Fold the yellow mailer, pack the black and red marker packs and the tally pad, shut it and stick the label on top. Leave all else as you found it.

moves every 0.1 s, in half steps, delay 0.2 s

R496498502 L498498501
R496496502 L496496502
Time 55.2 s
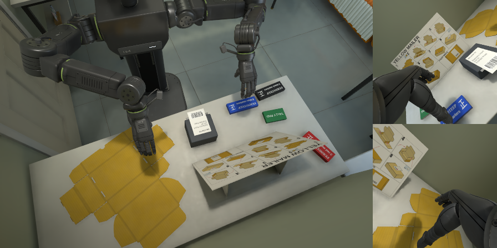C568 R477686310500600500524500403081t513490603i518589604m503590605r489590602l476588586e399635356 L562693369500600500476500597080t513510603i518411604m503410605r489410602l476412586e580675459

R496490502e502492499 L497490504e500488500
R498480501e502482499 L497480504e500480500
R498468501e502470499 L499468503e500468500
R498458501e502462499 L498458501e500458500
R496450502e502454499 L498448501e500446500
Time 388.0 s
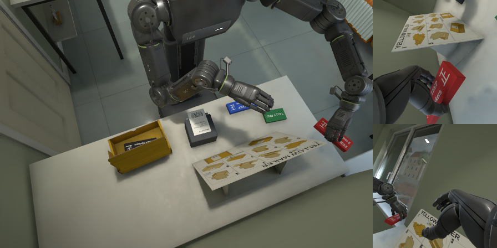C568 R569658333572569492553437444052t513507605i518572605m504572605r490572602l476574592e484704367 L650706327527587460572509569046t512494605i518436605m503435605r490439602l477439592e644656434

L436444577481478521500
L447432572481480521500
L453418566482480518500
L460408563488486513500
L462410557
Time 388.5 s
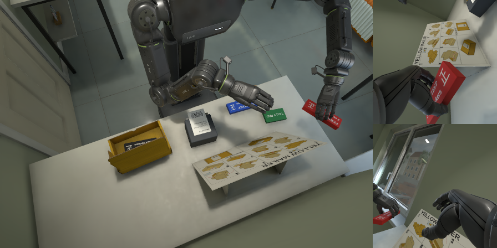C568 R569658333572569492553437444052t513507605i518572605m504572605r490572602l476574592e484704367 L638694344523585452557528577046t512494605i518436605m503435605r490439602l477439592e645644456

L472436539
hold
hold
L496498502
L496498502
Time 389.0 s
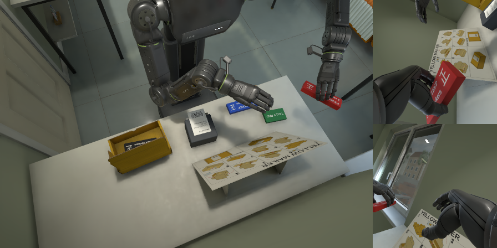C568 R569658334572569491553437444052t513507605i518572605m504572605r490572602l476574592e484704367 L632680353522584450552533578046t512494605i518436605m503435605r490439602l477439592e643636464

hold
hold
R496500502
Re493492508 Le501492497
Re488486515 Le502484495
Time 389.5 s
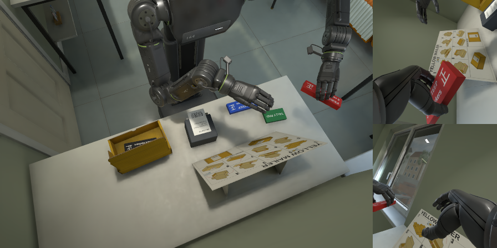C568 R569658333572569491553437444052t513507605i518572605m504572605r490572602l476574592e484704367 L632680353521584450552533578046t512494605i518436605m503435605r490439602l477439592e643636464

Re483480520 L496500502e501478493
R496500502e480478522 Le503476492
Re478474522 Le503472492
Re475470526 Le504470489
Re474466529 Le503468487
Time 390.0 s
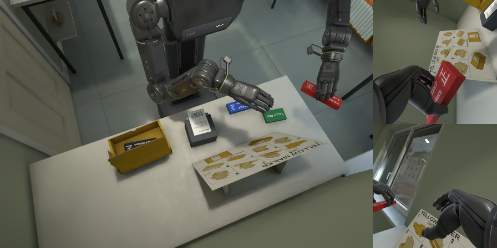C568 R569658333572569491553437444052t513507605i518572605m504572605r490572602l476574592e480700371 L632681353521584450552534578046t512494605i518436605m503435605r490439602l477439592e643631463

Re474462529 Le503466487
Re473460527 Le503466487
Re473458527 Le502468486
Re474456524 Le502468486
Re476456523 Lt499481498m500506498r499500501e502470486
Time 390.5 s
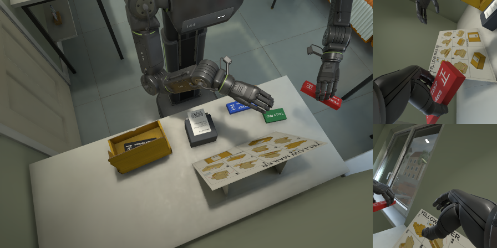C568 R569658333572569491553437444052t513507605i518572605m504572605r490572602l476574592e474692377 L632681353521584450552534578046t512494605i518436605m503435605r490439602l477439592e644624461

Re478456522 Le500474487
Re479454520 Le499480489
Re480454517 Lt501482499r500502500e497482490
Re483456515 L496498502e496486493
Re486462512 Le496488493
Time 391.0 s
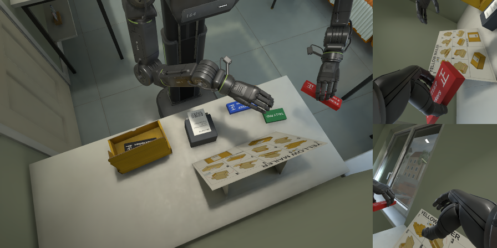C568 R569658333572569491553437444052t513507605i518572605m504572605r490572602l476574592e469682382 L632681353521584450552534578046t511494604i518436605m503435605r489438603l477439592e644618458

Re489468510 Le496492496
R498498501e492474506 L498496501e496494497
Re496480504 Le496496497
hold
hold
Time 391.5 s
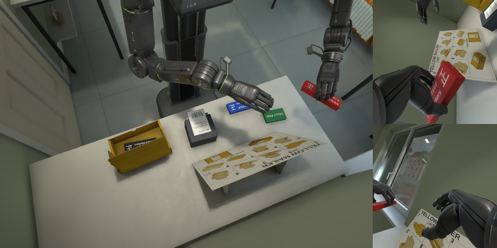C568 R569658333572569491553437444052t513507605i518572605m504572605r490572602l476574592e466675384 L632681353521584450552534578046t512495605i518436605m503435604r489439603l477439592e643616457

hold
hold
Lt502481498r500503500 B500499500
B498494500
B496486500
B493477500
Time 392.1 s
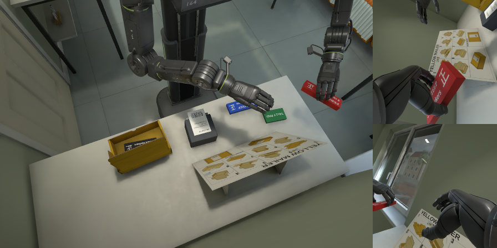C568 R569658333572569491553437444052t513507605i518572605m504572605r490572602l476574592e466674384 L632681352521584450552533578046t512495605i518436605m503435604r489439603l477439592e643616457

B491469499
B488462499
B486456499
B485450499
Lt499481498m501505499 B483444499
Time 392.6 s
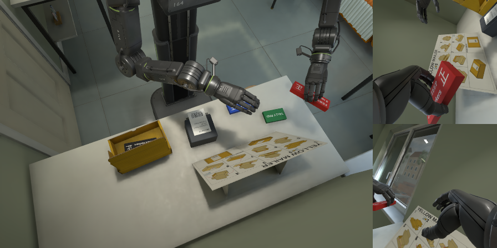C568 R553658332572569491553437443052t513507605i518572605m504572605r490572602l476574592e447674383 L617680351521584450553533578046t513495605i518436605m503435604r489439603l477439592e625616456

B482440499
B481436499
B480433499
L495498503 B479431499
R496498502 B478430498
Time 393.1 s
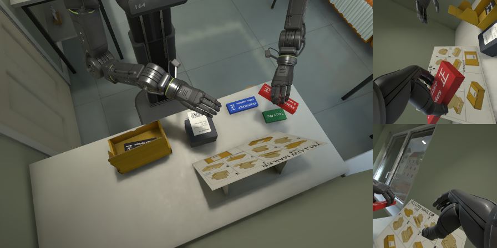C568 R524658329572569491553437443052t513507605i518572605m504572605r490572602l476574592e422674381 L588680348521584450553534578046t512495605i518436605m504435605r489439603l477439592e599616453

B478430498
B479430499
B480432499
B481435499
B482439498
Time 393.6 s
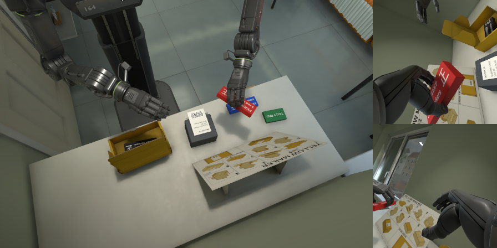C568 R485658326572569491553437443052t513507605i518572605m504572605r490572602l476574592e383674378 L549680345521584450553533578046t512495605i518436605m504435605r489439603l477439592e561616449

B483444499
B484449499
B486455499
B488461499
B490468500
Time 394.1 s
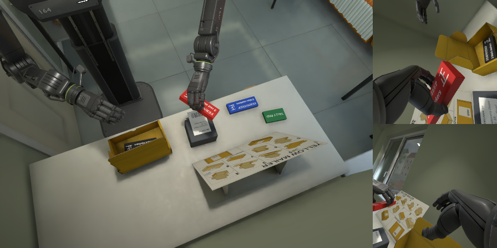C568 R449658323572569490552437443052t513507605i518572605m504572605r490572602l476574592e346674376 L513680341521584450554533578046t512495605i518436605m504435605r489439603l477439592e524616446

Lm499505499r501503499 B493476500
L501500502498500501500 B495484500
B498492499
hold
hold
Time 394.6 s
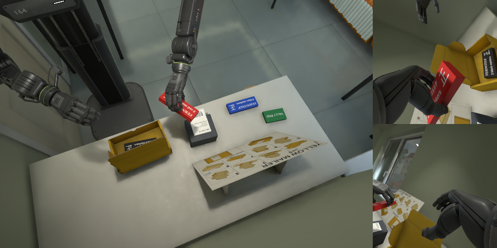C568 R435658322572569490552437443052t513507605i518572605m504572605r490572602l476574592e334674375 L499680340521584450554533578046t512495605i518436605m503435605r489439603l477439592e512616445

hold
hold
hold
hold
L496498502
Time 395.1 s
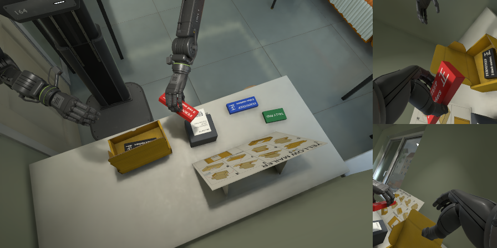C568 R436658322572569490552437443052t513507605i518572605m504572605r490572602l476574592e334674375 L500681340520584449554534577046t512495605i518436605m503435605r489439603l477439592e512617445

hold
hold
hold
hold
L471506501504496498500
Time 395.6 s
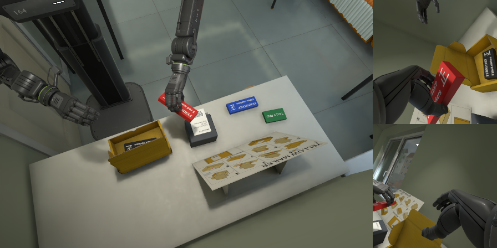C568 R436658322572569490552437443052t513507605i518572605m504572605r490572602l476574592e334674375 L499681340520584449554534577046t512495605i518436605m503435605r489439603l477439592e512617445

L450514503505490497500
L436522506507484496500
L430524508509480495500
L412530508511478495500
L395534506513474495500
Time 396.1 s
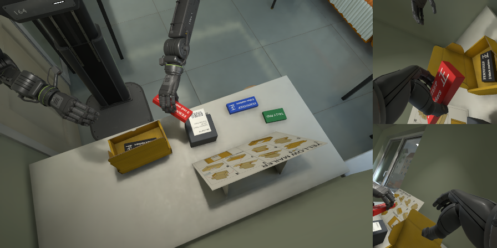C568 R435658322572569490552437443052t513507605i518572605m504572605r490572602l476574592e334674375 L492683340524585453549531581046t512495605i518436605m503435605r489439603l477439592e507630448

L384538505513470495500
L379538505514470493500
L378540508514470493500
L378540508514470493500e379602465
L380540507515470495500e375588460
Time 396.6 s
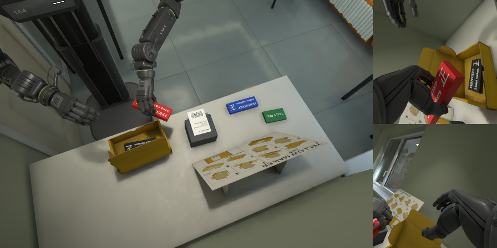C568 R435658322572569490552437443052t513507605i518572605m504572605r490572602l476574592e334674375 L469692342536588468532520592046t512495605i518436605m503435605r489439603l477439592e486658446

L397542492515470495500
L442548460515472495500
L489554429515474495500
L521556409512480496500
L533558401508486498500
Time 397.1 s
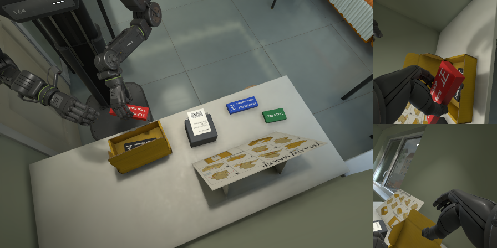C568 R435658322572569490552437443052t513507605i518572605m504572605r490572602l476574592e334674375 L450701342544589486513510599046t512495605i518436605m503435605r489439603l477439592e465671438

L537560401
L533552414
L522532446
hold
hold
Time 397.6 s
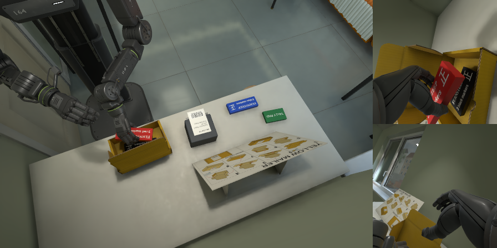C568 R435658322572569490552437443052t513507605i518572605m504572605r490572602l476574592e334675375 L456715319547588496503503600046t512495605i518436605m503435605r489439603l477439592e458673416

hold
hold
hold
hold
L503500501
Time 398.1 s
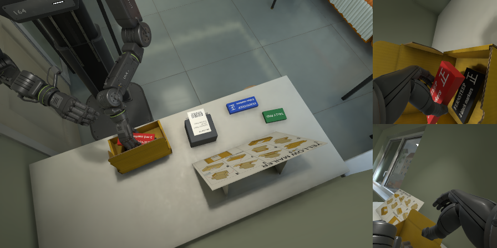C568 R435658322572569490552437443052t513507605i518572605m504572605r490572602l476574592e334675375 L457715318547588495503504600046t512495605i518436605m503435605r489439603l477439592e458673415

hold
L503498501
hold
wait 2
L499532503
L499566503
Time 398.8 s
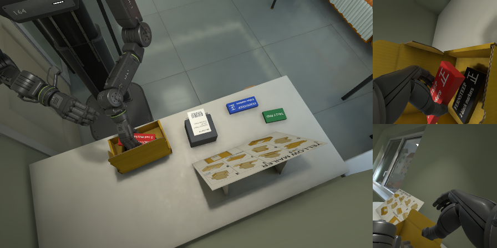C568 R435658322572569490552437443052t513507605i518572605m504572605r490572602l476574592e334675375 L457715318547588495503504600046t512495605i518436605m503435605r489439603l477439592e458673415

L499588503
L499586503
L499570503
L499550503
L499528503
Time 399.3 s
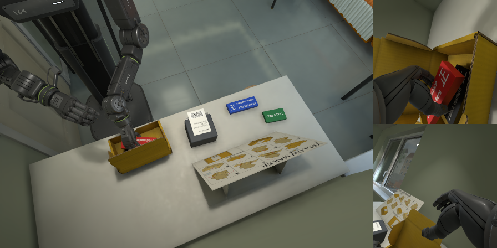C568 R435658322572569490552437443052t513507605i518572605m504572605r490572602l476574592e334675375 L457728318547588496503503600046t512495605i518436605m503435605r489439603l477439592e455673414

hold
hold
hold
hold
Lt499490499i500505499m501503499r501502500
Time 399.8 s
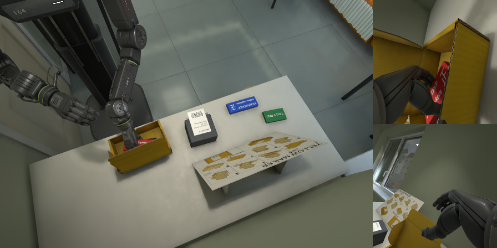C568 R435658322572569490552437443052t513507605i518572605m504572605r490572602l476574592e334674375 L457735318547588495503504600046t512495605i518436605m503435605r489439602l477439592e453673413

Lt500499500i500500501m500500501r500500501
Lt500501500i500499500m500499500r500499500l500499500
Lt500501500i500499500m500498500r500498500l500498500
Lt500502500i500498499m500498499r500497500l500497500
Lt500502500i500497500m500497500r500496500l500496500
Lt500507500i500488500m500490500r501487500l500488500
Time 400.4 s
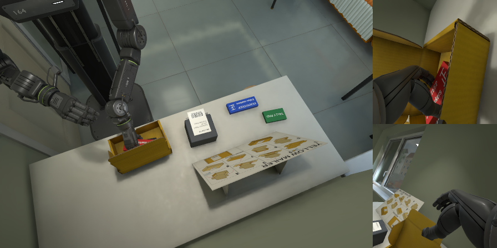C568 R435658322572569490552437443052t513507605i518572605m504572605r490572602l476574592e334674375 L457735318547588495503504600051t512497604i518434606m503433605r489438602l477438592e453673413

Lt501504500m500490500r501485500l500484498
Lt501501500m500493500r501483499
Lt500498500r500493500
L498484501t500498500r500499500
L498458501e516496505
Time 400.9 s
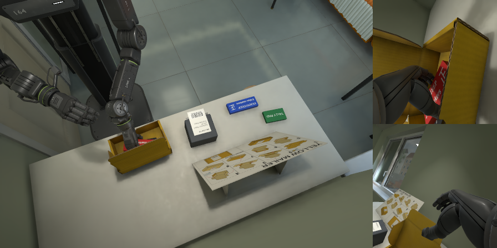C568 R435658322572569490552437443052t513507605i518572605m504572605r490572602l476574592e334675375 L457735318547588495503504600066t513501604i518422606m503422605r490420602l477421590e453673413

L499424503r500502500
L500394504
L488392526
L473408561
L467440573
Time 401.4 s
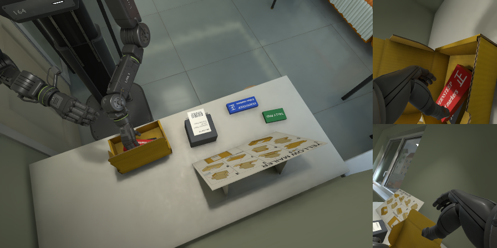C568 R435658322572569490552437443052t513507605i518572605m504572605r490572602l476574592e334674375 L457722318546588495503504600065t512500604i518422606m503422605r490421602l477420590e457673415

L475468553
hold
hold
hold
hold
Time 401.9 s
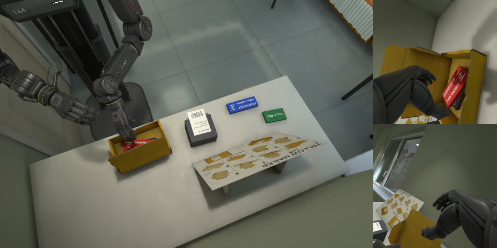C568 R435658322572569490552437443052t513507605i518572605m504572605r490572602l476574592e334674375 L453712328546588495503504600065t512500604i518422606m503422605r490421602l477420590e458674424

L487472540494510505500t500496500i500504500m500503500r500504500l500503501
L479446578490518512500t500491500r500506500l500505502
L483426607488522515500t500497500i500501500m500502500r500502500l500501500e562474610
L493424606488520513500t500497500i500503500m500504500r500503500l500503501
L499446574493514508500t501487500i500507500m500504500
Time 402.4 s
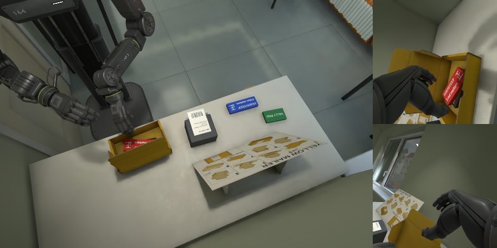C568 R435658322572569490552437443052t513507605i518572605m504572605r490572602l476574592e334674375 L450705338541590488511509599057t513494604i518425606m503425605r490426602l477424591e463672436

L498472537t500499500i500501500m500502500
L498492510i500500499
Li500499500
hold
hold
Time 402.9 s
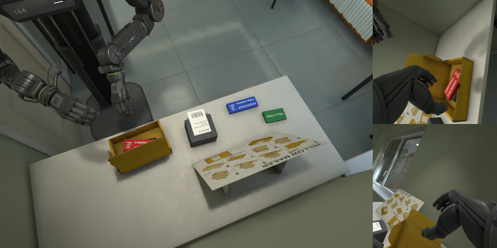C568 R435658322572569490552437443052t513507605i518572605m504572605r490572602l476574592e334674375 L450698347537591482517512598051t513492604i518428605m503428605r490428602l477427592e470668445

B502505502
B506514506
B510524511
B514533516
B518542520
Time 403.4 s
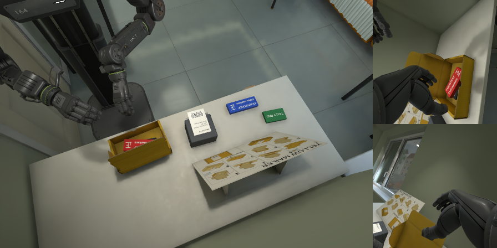C568 R441658323572568491553437444052t513507605i518572605m504572605r490572602l476574592e340674374 L455698348538591483515512598053t512493604i518428606m503428605r490428602l477427592e475668446

B521550524
B523556526
B525560528
B527563530
B527565531
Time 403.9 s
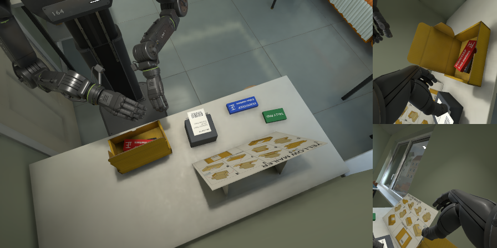C568 R480658328573569498558437448052t513507605i518572605m504572605r490572602l476574592e374674370 L492698354539591486506512599053t512493604i518428606m503428605r490428602l477427592e502668453

B526565531
B525563530
B525559528
B523554525
B520548522
